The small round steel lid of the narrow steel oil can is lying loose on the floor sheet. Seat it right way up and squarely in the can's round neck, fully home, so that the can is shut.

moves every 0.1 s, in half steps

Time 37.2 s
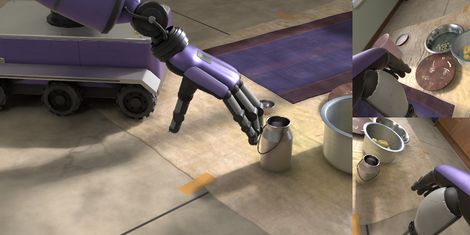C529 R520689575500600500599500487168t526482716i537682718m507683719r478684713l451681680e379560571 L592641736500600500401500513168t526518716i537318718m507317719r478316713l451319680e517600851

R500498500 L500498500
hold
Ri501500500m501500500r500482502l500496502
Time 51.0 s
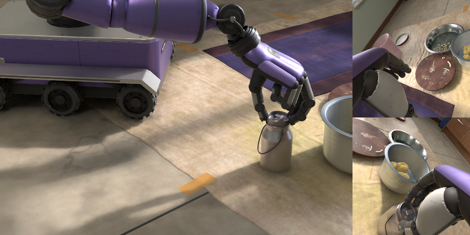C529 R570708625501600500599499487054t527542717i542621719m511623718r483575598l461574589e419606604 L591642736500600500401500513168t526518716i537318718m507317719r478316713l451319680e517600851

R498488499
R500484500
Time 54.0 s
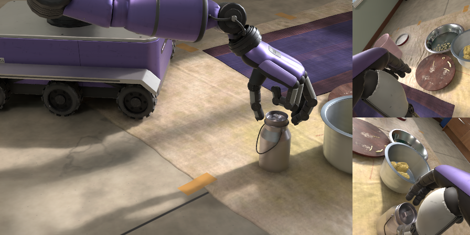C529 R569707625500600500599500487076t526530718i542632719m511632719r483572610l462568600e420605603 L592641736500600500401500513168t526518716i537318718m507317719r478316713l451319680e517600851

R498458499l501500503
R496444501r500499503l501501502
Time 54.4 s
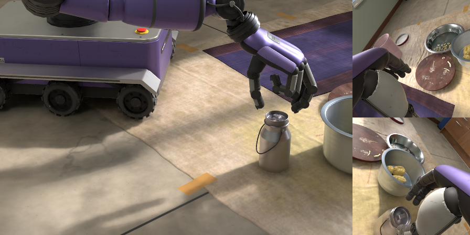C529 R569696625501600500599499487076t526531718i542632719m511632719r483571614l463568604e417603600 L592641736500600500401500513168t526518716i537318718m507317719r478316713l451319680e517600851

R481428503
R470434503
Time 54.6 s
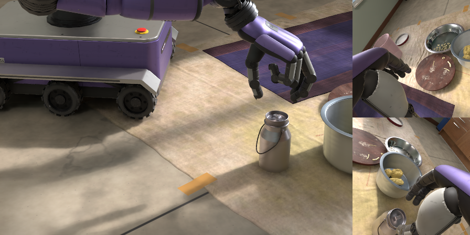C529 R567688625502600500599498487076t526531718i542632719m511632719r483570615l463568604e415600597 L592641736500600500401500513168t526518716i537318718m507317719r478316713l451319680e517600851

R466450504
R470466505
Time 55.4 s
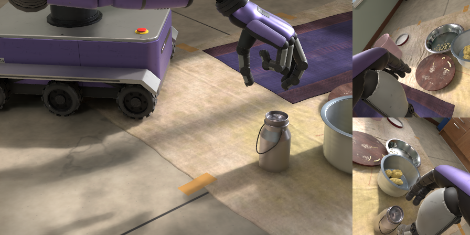C529 R561680626500600500599500487076t526531718i542632719m511632719r483570615l462568604e411596593 L592641736500600500401500513168t526518716i537318718m507317719r478316713l451319680e517600851

hold
hold
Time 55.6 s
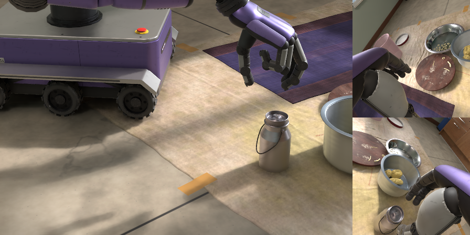C529 R561680626500600500599500487076t526531718i542632719m511632719r483570615l462568604e411596593 L592641736500600500401500513168t526518716i537318718m507317719r478316713l451319680e517600851

hold
hold
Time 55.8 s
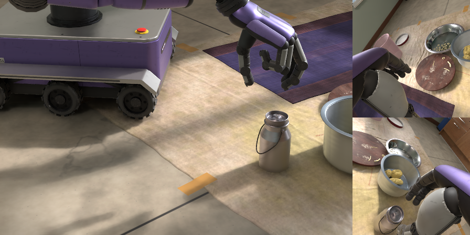C529 R561680626500600500599500487076t526531718i542632719m511632719r483570615l462568604e411596593 L592641736500600500401500513168t526518716i537318718m507317719r478316713l451319680e517600851

hold
hold
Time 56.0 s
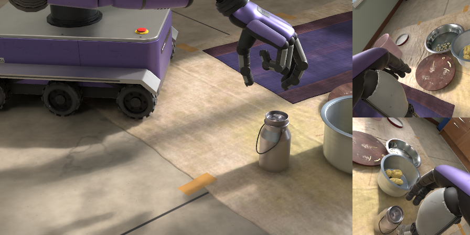C529 R561680626500600500599500487076t526531718i542632719m511632719r483570615l462568604e411596593 L592641736500600500401500513168t526518716i537318718m507317719r478316713l451319680e517600851

done
